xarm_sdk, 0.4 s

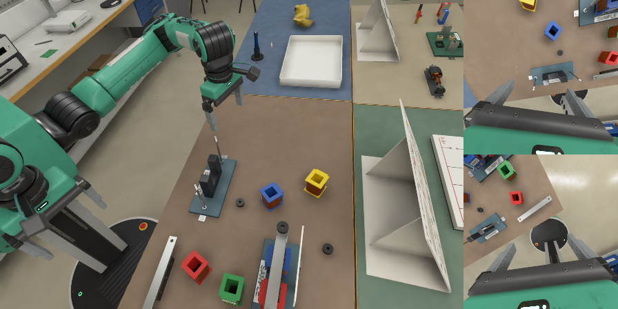R 418 49 1159, 0 0 -100, 0 -100 0, 110. L 446 494 1109, 0 0 -100, 0 -100 0, 110. Base. Camera 837 86 1590, -46 46 -76, 80 59 -13
right.set_servo_cartesian([418.3, 49.2, 1158.8, -179.8, 0.0, -0.1])
right.set_gripper_position(850)
left.set_servo_cartesian([446.5, 493.7, 1108.6, -179.8, 0.0, 0.0])
left.set_gripper_position(850)
base.move(0.0, 0.0, 0.0)

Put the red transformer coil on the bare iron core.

right.set_servo_cartesian([422.4, 56.6, 1156.2, -180.1, 0.2, 0.0])
left.set_servo_cartesian([450.5, 500.7, 1103.7, -180.1, 0.2, 0.0])
base.move(48.4, 69.1, 8.1)
